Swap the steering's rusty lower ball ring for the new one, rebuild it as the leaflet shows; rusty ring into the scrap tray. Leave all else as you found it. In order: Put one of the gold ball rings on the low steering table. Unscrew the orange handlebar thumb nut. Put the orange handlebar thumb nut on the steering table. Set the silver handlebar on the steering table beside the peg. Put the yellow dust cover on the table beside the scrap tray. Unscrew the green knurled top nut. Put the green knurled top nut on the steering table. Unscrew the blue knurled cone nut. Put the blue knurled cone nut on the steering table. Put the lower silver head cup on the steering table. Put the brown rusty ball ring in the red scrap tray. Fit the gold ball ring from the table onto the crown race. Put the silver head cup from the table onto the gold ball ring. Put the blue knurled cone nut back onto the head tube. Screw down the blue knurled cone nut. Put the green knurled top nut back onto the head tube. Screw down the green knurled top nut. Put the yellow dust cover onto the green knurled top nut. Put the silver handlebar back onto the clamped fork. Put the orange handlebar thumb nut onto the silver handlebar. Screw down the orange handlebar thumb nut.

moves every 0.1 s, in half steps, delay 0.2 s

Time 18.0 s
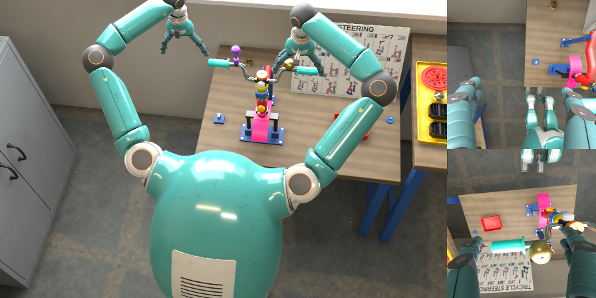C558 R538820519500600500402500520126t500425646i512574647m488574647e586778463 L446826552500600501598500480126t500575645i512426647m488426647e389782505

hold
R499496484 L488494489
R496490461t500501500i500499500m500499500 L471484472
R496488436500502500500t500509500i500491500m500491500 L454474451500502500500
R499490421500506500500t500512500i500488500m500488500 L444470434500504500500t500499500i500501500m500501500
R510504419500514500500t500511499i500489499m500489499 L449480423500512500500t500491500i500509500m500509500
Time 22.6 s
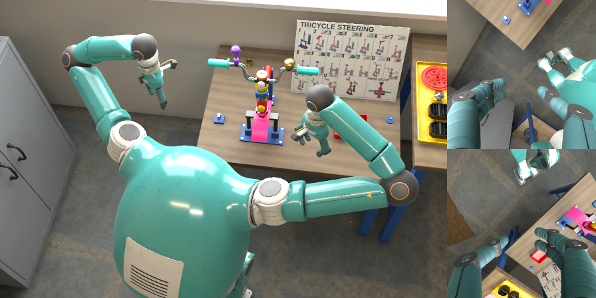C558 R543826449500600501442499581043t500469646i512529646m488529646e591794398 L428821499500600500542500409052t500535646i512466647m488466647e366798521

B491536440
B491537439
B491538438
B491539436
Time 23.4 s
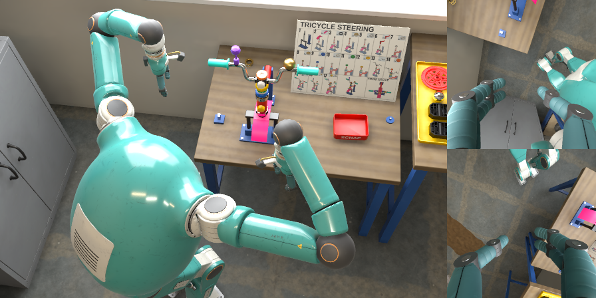C558 R520825423500600501476499597043t500469646i512529646m488529646e546794359 L432821512500600500506500400052t500535646i512466647m488466647e382798555

B491539435
B491539436
B491538438
B491537439
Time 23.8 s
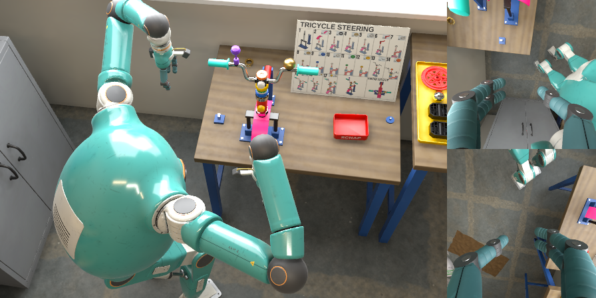C558 R505825414500600501496499600043t500469646i512529646m488529646e517794345 L436821518500600500486500401052t500535646i512466647m488466647e396798570

B491535441
B491534443
B492533446
B492531449
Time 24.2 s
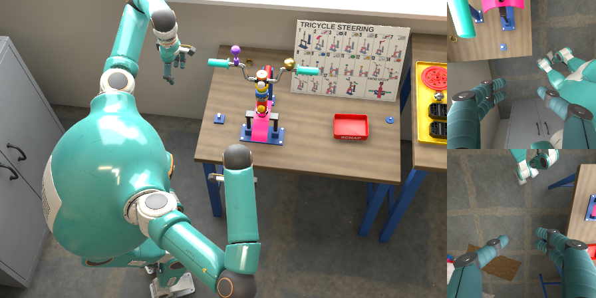C558 R489825408500600501514499599043t500469646i512529646m488529646e488794338 L441821523500600500467500405052t500535646i512466647m488466647e411798582

B492529452
B493527455
B494525458
B494522463
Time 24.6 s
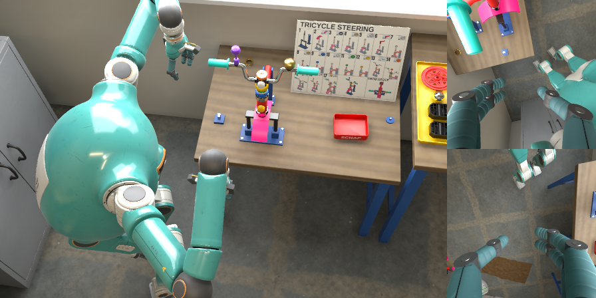C558 R475825405500600500530499596043t500469646i512529646m488529646e462794336 L445821527500600500453500412052t500535646i512466647m488466647e426798590

R502500501499500502500 B494520467
B495517471
B496515475
R501502498 B497512480
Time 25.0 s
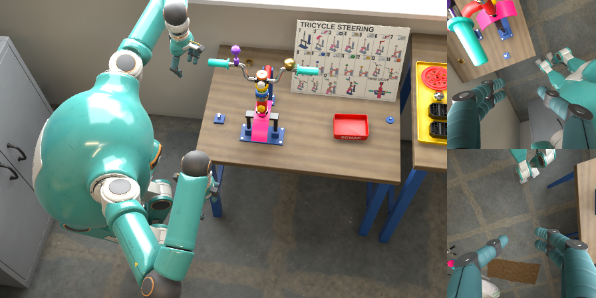C558 R464825405500600500540500592043t500469646i512529646m488529646e444794338 L449821529500600500444500417052t500535646i512466647m488466647e437798594

B498509485
B498506490
B499503494
hold
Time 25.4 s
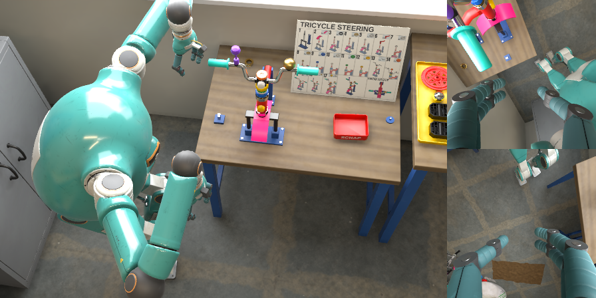C558 R460826405500600500545500589043t500469646i512529646m488529646e434794339 L451821530500600500439500421052t500535646i512466647m488466647e444798595

hold
hold
hold
L502498528500504500500t500496500i500504500m500504500e457494523
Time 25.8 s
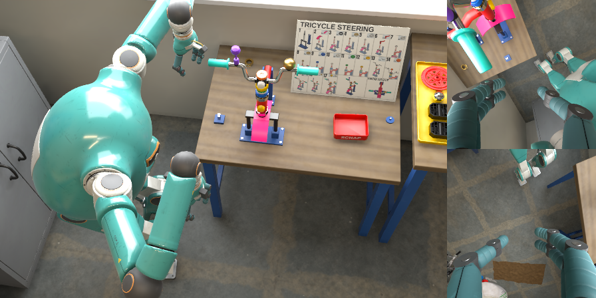C558 R459826404500600500546500589043t500469646i512529646m488529646e433794339 L451821529500600500438500421052t500535646i512466647m488466647e445798595

L505496555502508501500t500495499i500504499m500504499e418488540
L506498565503508500500t500482496i500514497m500514497
L508498562503508500500t500496499i500503499m500503499
L508498559502510501500t500486497i500511498m500511498
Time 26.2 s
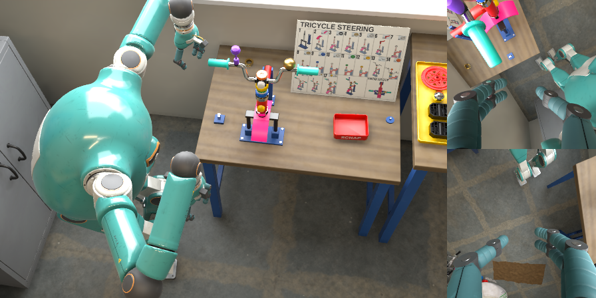C558 R459826404500600500546500589043t500469646i512529646m488529646e433794339 L452820537500600500436500424044t500531645i512470646m488470646e436796600

L514504564502512501500t500507502i500496502m500496502
L525514579503514500500
L537524587504514498500
L546536584503514500500i500497500m500497500
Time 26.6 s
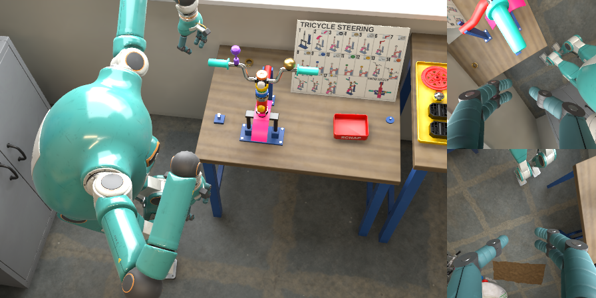C558 R459826404500600500546500589043t500469646i512529646m488529646e433794340 L455821552499600502430501428032t500524644i512475646m488475646e409785603

L553546578503514500500
L555548578503514500500
L555548575503514500500
L556550573504514498500
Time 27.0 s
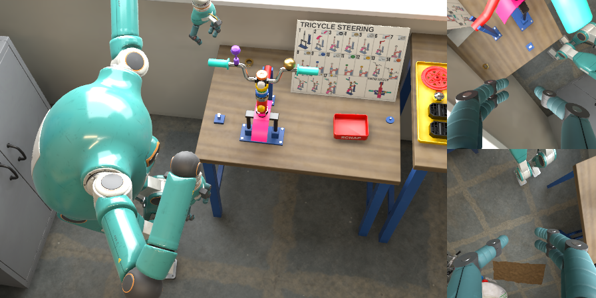C558 R459826404500600500546500589043t500469646i512529646m488529646e433794339 L466830570500600503423502436042t500530645i512471647m488471647e399780601

L556550573504514498500
L558550575503514500500
L556554573503514500500
L552558568503514500500
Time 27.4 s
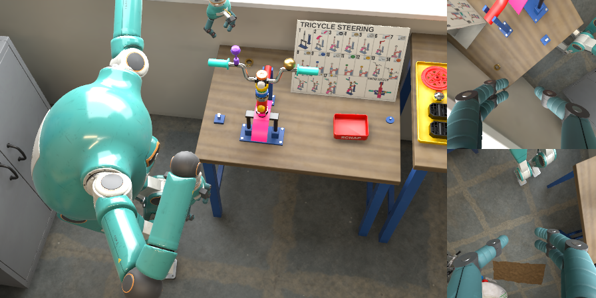C558 R459826404500600500546500589043t500469646i512529646m488529646e433794340 L478840587500600505417503444042t500530645i512471646m488471646e404783602

L550564564503512500500
L546574559503510500500
L541582550503510500500
L533590543501508498500
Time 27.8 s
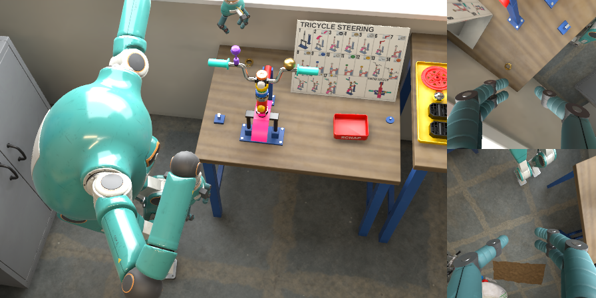C558 R459826404500600500546500589043t500469646i512529646m488529646e433794340 L489854602500600507412504452042t500530645i512471646m488471646e413790604

L528594537501506498500
L523598530503504500500
L519600525501504498500
L517602524
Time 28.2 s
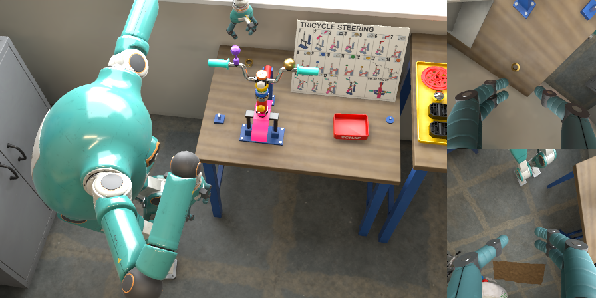C558 R459826404500600500546500589043t500469646i512529646m488529646e433794340 L496874612501600508410504458042t500530645i512471646m488471646e421800606

L514602522501502498500
L509602516e528548495
L505594511
L504574505
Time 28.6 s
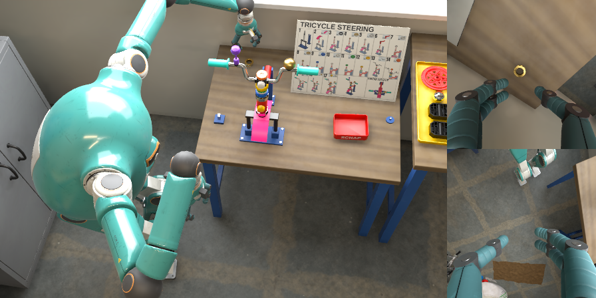C558 R459826404500600500546500589043t500469646i512529646m488529646e433794340 L499897617501600508409504459042t500530645i512471646m488471646e427812606

L499550504
L499522502
hold
hold
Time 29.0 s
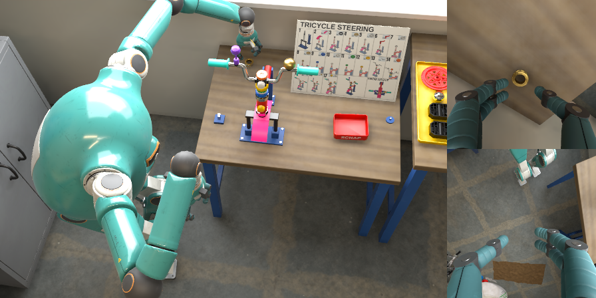C558 R459826404500600500546500589043t500469646i512529646m488529646e433794340 L500911618502600508409505459042t500530645i512471646m488471646e432821604

hold
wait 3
L503514502
L507530505502500501500
L505536503
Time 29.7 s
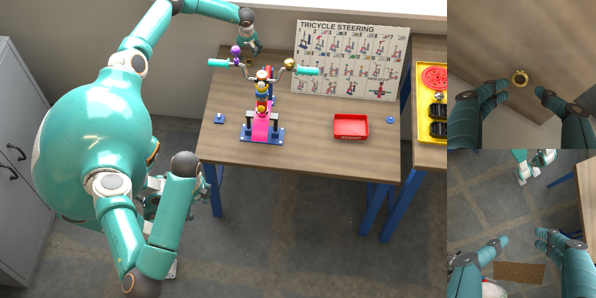C558 R459826404500600500546500589043t500469646i512529646m488529646e433794340 L500911618502600508409505459042t500530645i512471646m488471646e431821604

L503530502
L500526503
L500522503
L500512503
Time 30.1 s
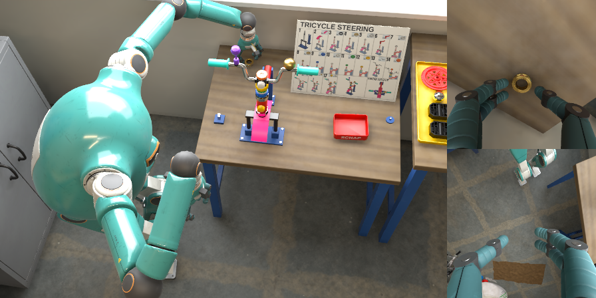C558 R459826404500600500546500589043t500469646i512529646m488529646e433794340 L501918619501600509409505459042t500530645i512471646m488471646e434826603

hold
hold
hold
L500504500
L500508500
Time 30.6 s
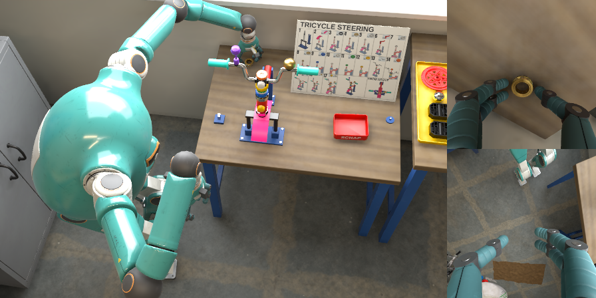C558 R459826404500600500546500589043t500469646i512529646m488529646e433794340 L501921619501600509409505459042t500530645i512471646m488471646e435828602

L499510502
L499510502
L500500500
hold
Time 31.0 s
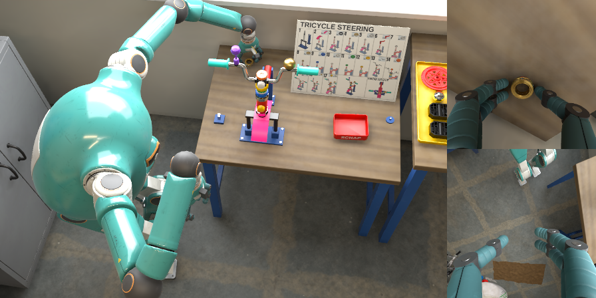C558 R459826404500600500546500589043t500469646i512529646m488529646e433794340 L501922619501600509409505459042t500530645i512471646m488471646e435829602

hold
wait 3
L500502500t500497500i500503500m500503500
L500504500t500495500i500505500m500505500
hold
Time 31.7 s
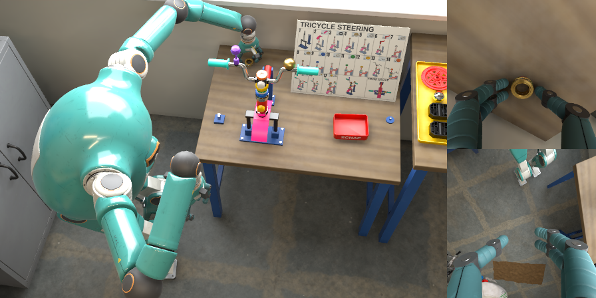C558 R459826404500600500546500589043t500469646i512529646m488529646e433794340 L501922619501600509409505459042t500531645i512471646m488471646e435829602

L500504500t500495500i500505500m500505500
Lt500495500i500505500m500505500
Lt500495500
Lt500499500i500501500m500501500
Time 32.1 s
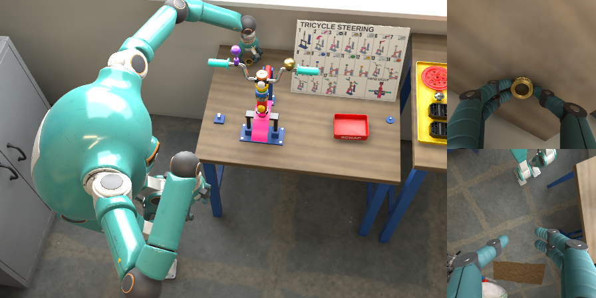C558 R459826404500600500546500589043t500469646i512529646m488529646e433794340 L501922619501600509409505459033t500527645i512476647m488477646e435829602

Lt500495498i500503499m500502499
Lt500492497i500505498m500504498
Lt500491497i500506498m500505498
Li500507498
Lt500492498
hold
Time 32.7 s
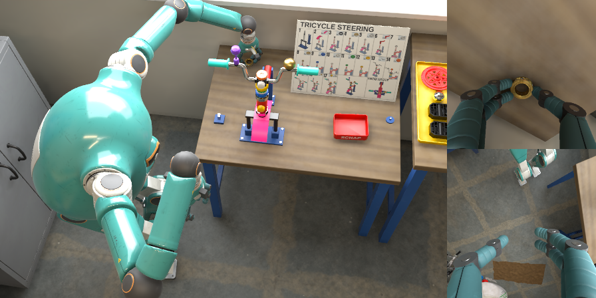C558 R459826404500600500546500589043t500469646i512529646m488529646e433794340 L501922619501600509409505459029t500525645i512477646m488480646e435829602

Lm500504499
L500498500
L501476498
L501446496
L500416493
L500400490
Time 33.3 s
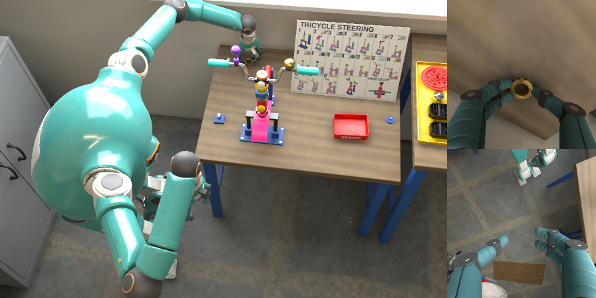C558 R459826405500600500546500589043t500469646i512529646m488529646e433794340 L501920619501600509409505459029t500524645i512477646m488480646e434827603

L496396488
L493398485
L488398479
L482400473500498500500
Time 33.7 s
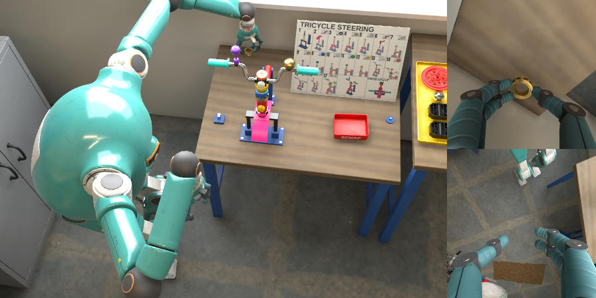C558 R459826404500600500546500589043t500469646i512529646m488529646e433794340 L501900617502600509409505459029t500524645i512477646m488480646e430815605

L477402470500496500500
L474404467499496502500
L473408462497496500500
L468410458497494500500
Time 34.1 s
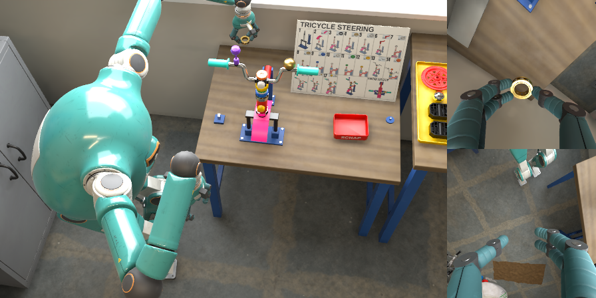C558 R459826404500600500546500589043t500469646i512529646m488529646e433794340 L497877612502600510409506458029t500524645i512477646m488480646e422802606

L463416452497492500500
L460422445497492500500
L455430439499490502500
L451436437497488500500
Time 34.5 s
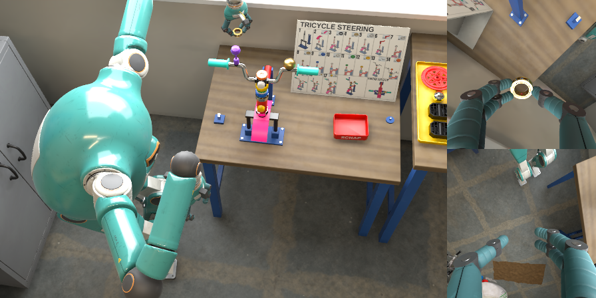C558 R459826404500600500546500589043t500469646i512529646m488529646e433794340 L490857602502600508411505454029t500524645i512477646m488480646e414792605

L448444432497488500500e461476492
L446448428497488500500
L446450428494486501500
L446450428494486501500
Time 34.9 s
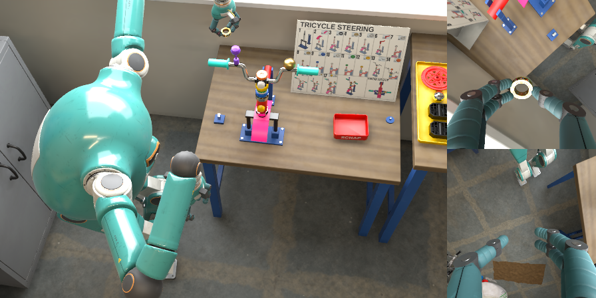C558 R459826404500600500546500589043t500469646i512529646m488529646e433794340 L479843588501600507415505447029t500524645i512477646m488480646e405784603

L446452428497486500500
L447452426497486500500
L447452426496486502500
L449454423494486501500
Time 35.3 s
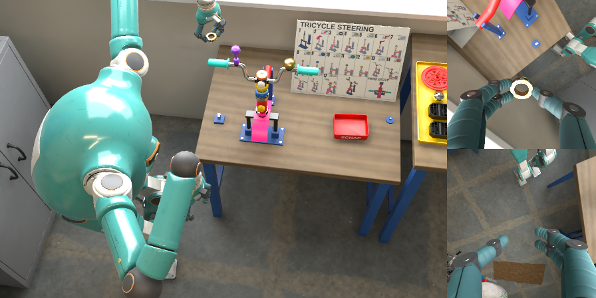C558 R459826404500600500546500589043t500469646i512529646m488529646e433794340 L466832572501600505422504438029t500524645i512477646m488480646e398780601

L455462417496486499500
L463472413497486500500e575534518
L476486427496488502500e624574525
L487496445494490501500e645594516
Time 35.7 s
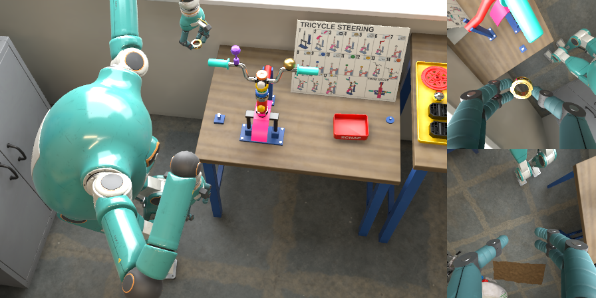C558 R459826404500600500546500589043t500469646i512529646m488529646e433794340 L455822555501600503429503430029t500524645i512477646m488480646e399779600

L493500454494492501500e631574494
L493496451497494500500e605538478
L489498449499492502500e577508473
L489500446497492500500e556490473
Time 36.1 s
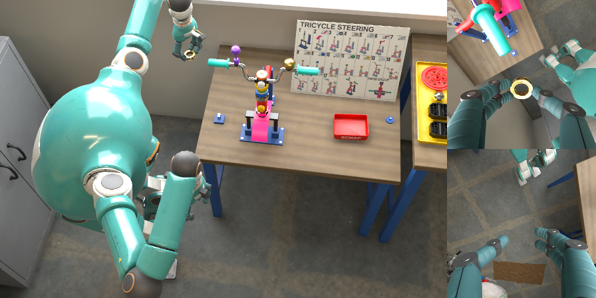C558 R459826405500600500546500589043t500469646i512529646m488529646e433794340 L450820541500600501434501425029t500524645i512477646m488480646e426795603

L493500458497494500500e534484480
Le512490489
L500500497
Li500508498
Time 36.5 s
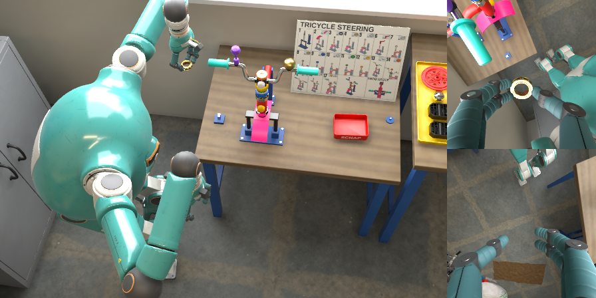C558 R459826404500600500546500589043t500469646i512529646m488529646e433794340 L448820531500600501438501422029t500524645i512477646m488480646e440794597

hold
hold
B501498502
B502495505
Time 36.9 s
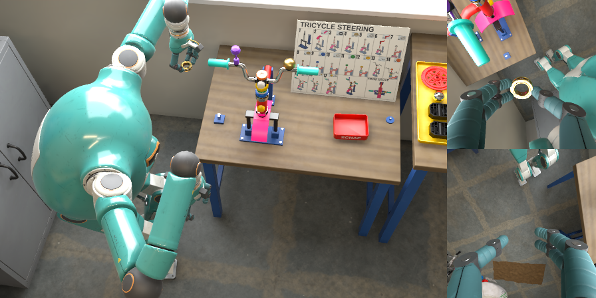C558 R459826404500600500546500589043t500469646i512529646m488529646e433794340 L448820530500600500438500421029t500524645i512477646m488480646e440794597

B502493508
B503491511
B504489513
B505487515
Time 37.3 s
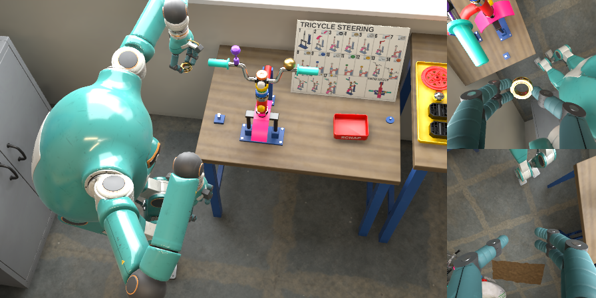C558 R461826404500600500544500590043t500469646i512529646m488529646e435794338 L448820529500600500440500420029t500524645i512477646m488480646e438794596

B506485517
B507482520
B507480522
B508479524
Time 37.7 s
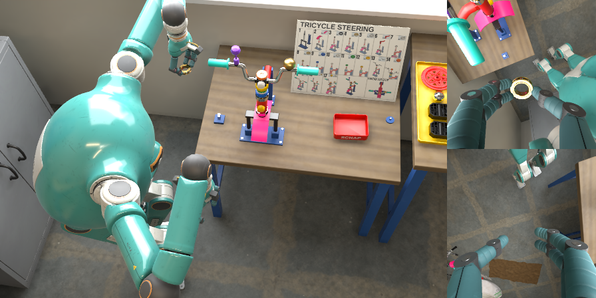C558 R466826402500600500540500592043t500469646i512529646m488529646e443794336 L447820527500600500444500417029t500524645i512477646m488480646e435794593

B509477526
B509475528
B510474530
B511472532
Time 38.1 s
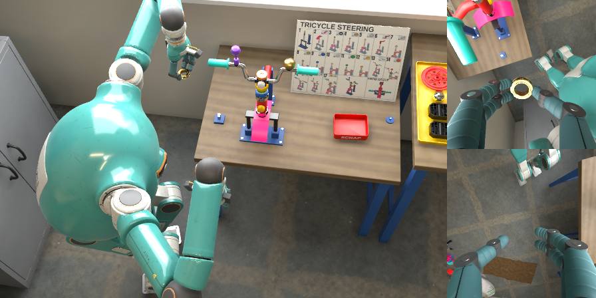C558 R475826399500600500533500595043t500469646i512529646m488529646e457794331 L446820522500600500450500413029t500524645i512477646m488480646e429794588

B511471534
B512469535
B513468537
B513467538
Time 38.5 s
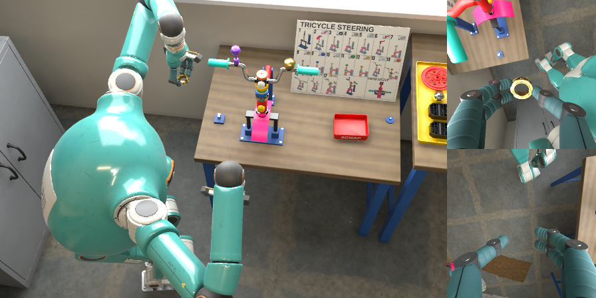C558 R487826396500600500523500597043t500469646i512529646m488529646e475794327 L446820516500600500459500409029t500524645i512477646m488480646e422794580

B513466539
B514465541
B514464542
B515463542
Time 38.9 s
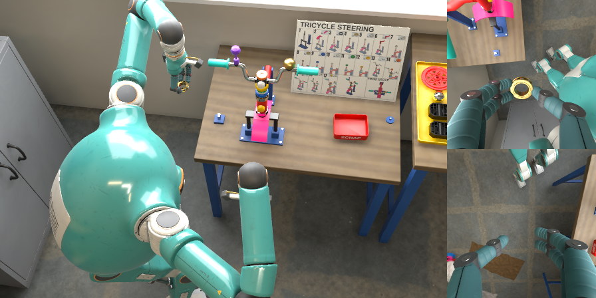C558 R501826395500600500511500599043t500469646i512529646m488529646e497794325 L446820508500600500470500404029t500524645i512477646m488480646e415794569

B515462543
B515461544
B515461544
B516461545
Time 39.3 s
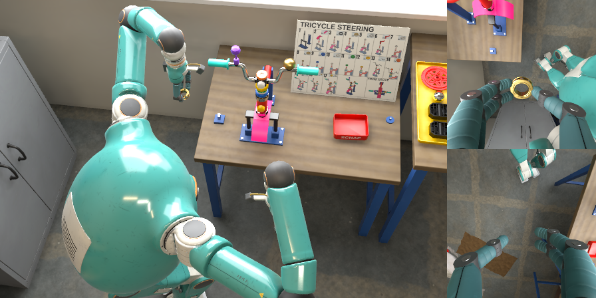C558 R517826395500600500498500600043t500469646i512529646m488529646e522794325 L447820500500600500483500401029t500524645i512477646m488480646e408794557

B516461545
B515462545
B515462544
B516461544
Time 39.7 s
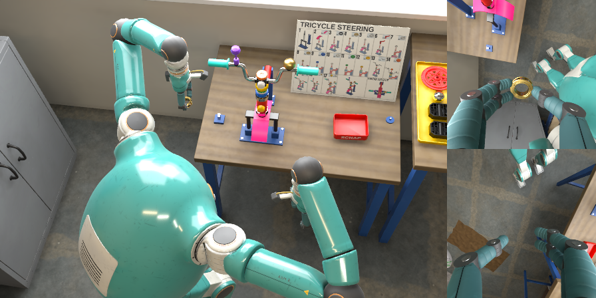C558 R533826398500600500484500599043t500469646i512529646m488529646e548794329 L450820492500600500497500400029t500524645i512477646m488480646e403794543

B516461544
B515462544
B514463543
Li500509497m500503500 B514463542
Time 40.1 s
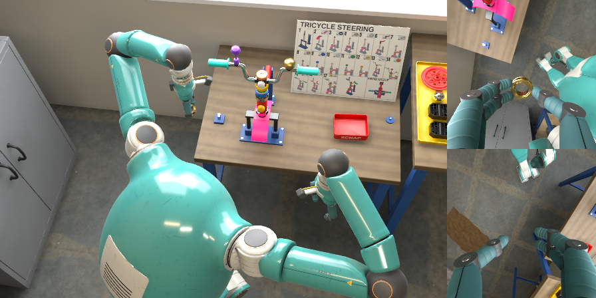C558 R549826402500600500471500596043t500469646i512529646m488529646e573794337 L453820485500600500511500401029t500524645i512477646m488480646e400794528

B514464541
B514465541
B514466539
B513467537
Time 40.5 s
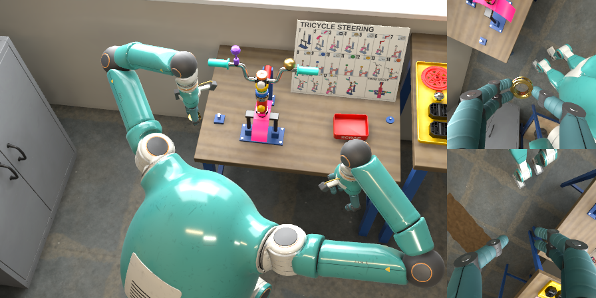C558 R563826409500600500458500591043t500469646i512529646m488529646e595794347 L457820478500600500524500403029t500524645i512478646m488479646e399794514

B512469536
B512470535
B511471533
B510473531
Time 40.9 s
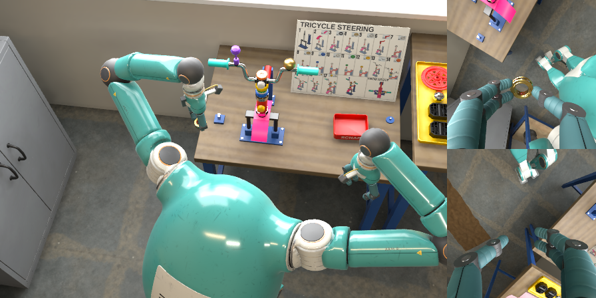C558 R574826416500600500448500586043t500469646i512529646m488529646e614794358 L461820473500600500535500406029t500525645i512478646m488480646e400794502

B510475529
B509476527
B508478525
B508480523
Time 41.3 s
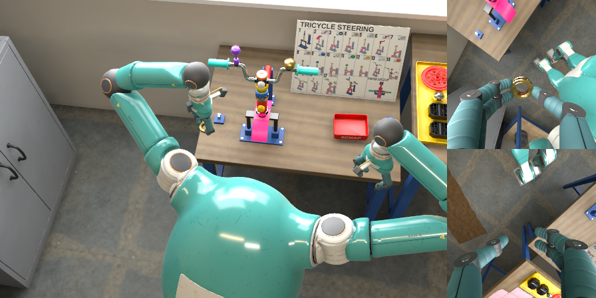C558 R583826423500600500440500580043t500469646i512529646m488529646e629794370 L465820469500600500544500410029t500525645i512478646m488480646e401794491

B507482521
B506484519
B505485516
B504487514
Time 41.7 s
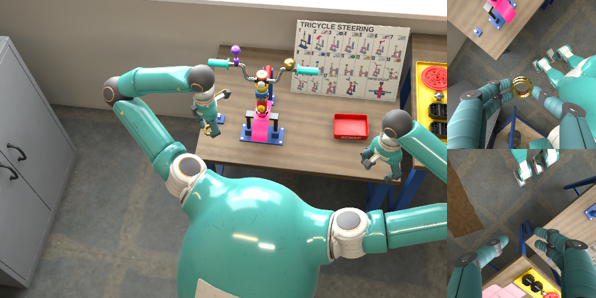C558 R589826429500600500435500576043t500469646i512529646m488529646e639794379 L469820466500600500550500413029t500525645i512478646m488480646e403794484

B504490512
B503493509
B502495506
B501496504
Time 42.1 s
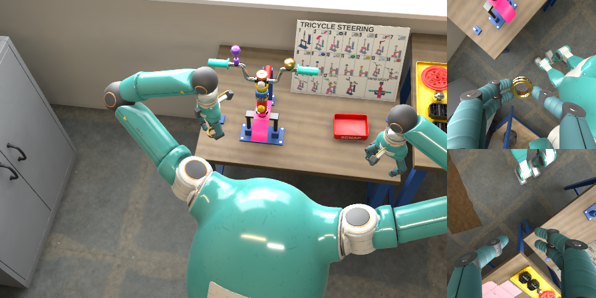C558 R593826432500600500432500573043t500469646i512529646m488529646e645794385 L471820464500600500553500415029t500525645i512478646m488480646e405794479

hold
hold
hold
L520518507500494500500
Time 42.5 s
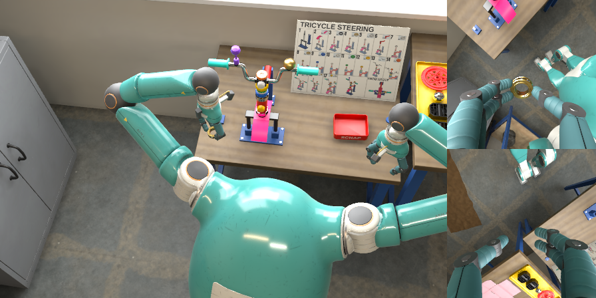C558 R594826433500600500431500572043t500469646i512529646m488529646e646794387 L471820464500600500554500416029t500525645i512478646m488480646e405794478

L547538513499486502500
L566556517498480503500e558508546
L577564522499476502500e563512546
L580566522500474503500e578524552
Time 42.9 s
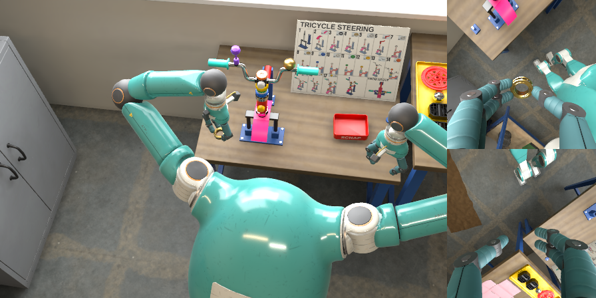C558 R594826433500600500431500572043t500469646i512529646m488529646e646794387 L478825466499600499560500420029t500525645i512478646m488480646e410796483

L582568523500472503500
L582570523499474502500
L582570523499474502500e570520529
L582568523499474502500e572518523
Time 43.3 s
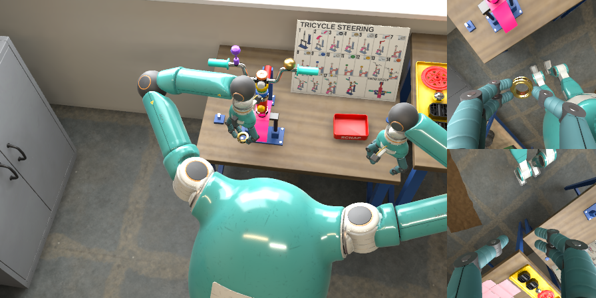C558 R594826433500600500431500572043t500469646i512529646m488529646e646794387 L495840471496600498574502433029t500525645i512478646m488480646e427801493

L582568523502474501500e576530521
L580570525500474503500e573536517
L579570526499474502500
L575574528500478500500
